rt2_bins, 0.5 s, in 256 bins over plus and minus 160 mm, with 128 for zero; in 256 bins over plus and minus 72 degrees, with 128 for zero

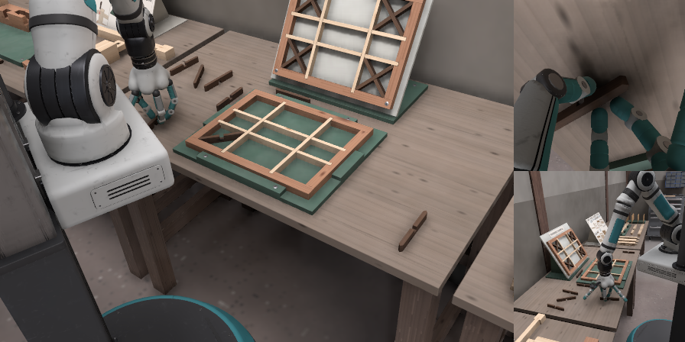R 275 356 20, 0 0 -100, 55 -84 0, 23, tips 0 -19 146, 113 -37 129, 11 16 147, -11 16 147, -112 -36 130. Base. Camera -15 -822 769, 33 70 -63, 87 -48 -8

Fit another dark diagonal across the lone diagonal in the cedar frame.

0 128 128 128 128 128 128 242 128 133 128 128 128 128 124 122 128 131 123 128 128 128 128 128 128 128
